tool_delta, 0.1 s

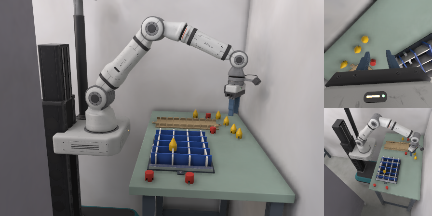R 315 327 1128, 0 100 -1, -58 -1 -81, 44. Camera 458, 1 27 96, 100 -2 0

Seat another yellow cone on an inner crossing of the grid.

R513461517501500500500
